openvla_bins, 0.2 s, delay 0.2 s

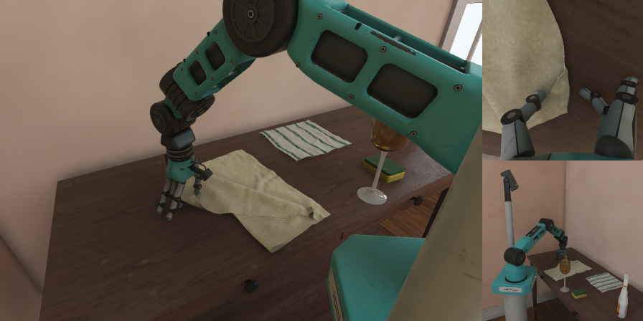R -136 94 682, 3 84 53, -57 45 -69, 49, tips 0 -32 122, 19 83 111, 0 31 123, -19 80 114. Camera 452, -3 -85 -52

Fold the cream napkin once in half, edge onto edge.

133 131 123 128 128 128 93 128 130 128 128 128 128 128 126 128 128 128 128
